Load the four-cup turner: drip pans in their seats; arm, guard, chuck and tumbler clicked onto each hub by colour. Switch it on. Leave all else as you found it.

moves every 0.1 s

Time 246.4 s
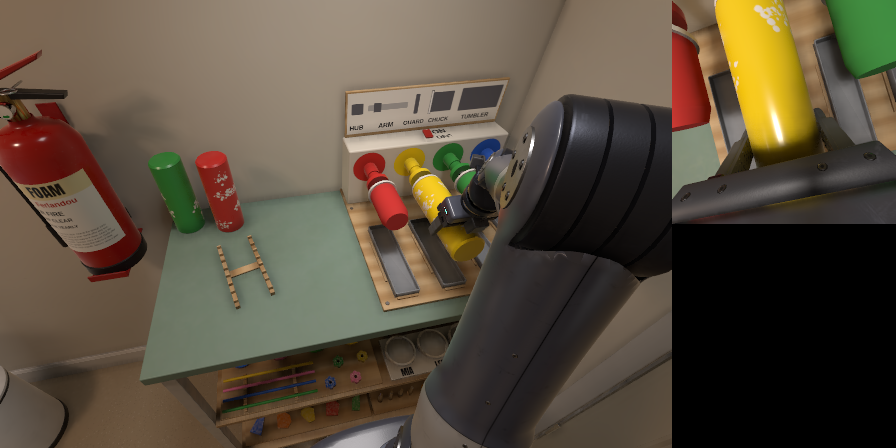C544 R562633378491592539598500521072e540534289 E488544

hold
hold
R500500499501500500516
hold
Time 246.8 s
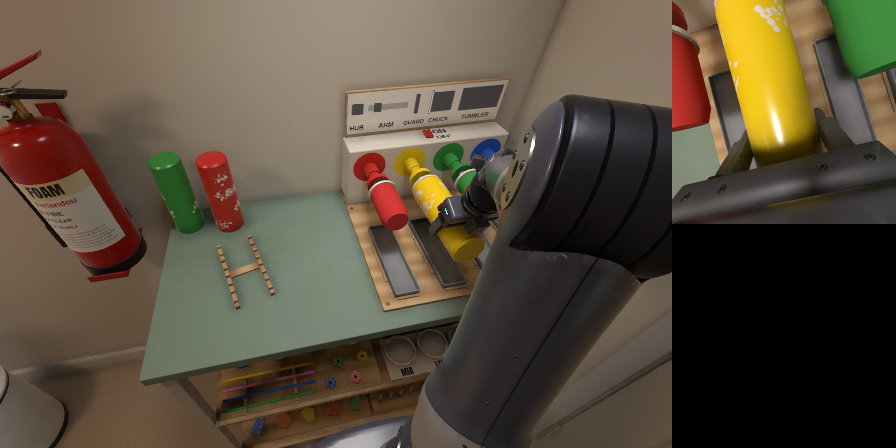C544 R562633378491591540598500521075e540534289 E488544

hold
R500499499
R500496498
R500491496
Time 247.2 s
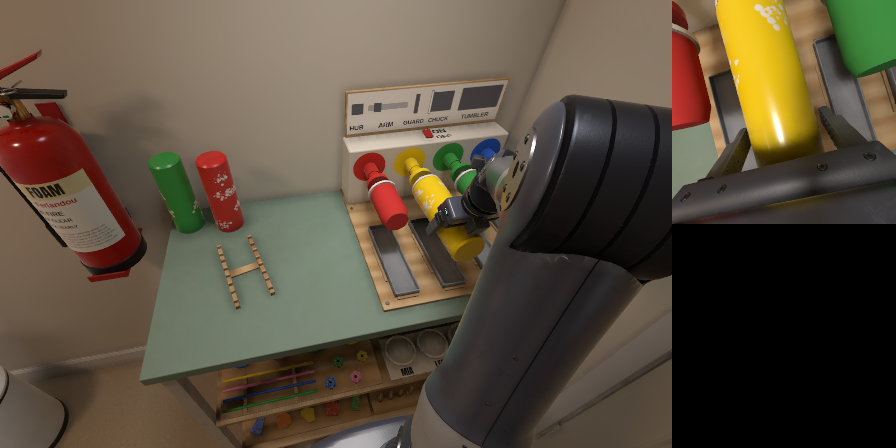C544 R562633378491591540598500521088e540534288 E488544

R500482496499501501500
R499471497498503503500
R493463503496506508500
R482459512493509513500
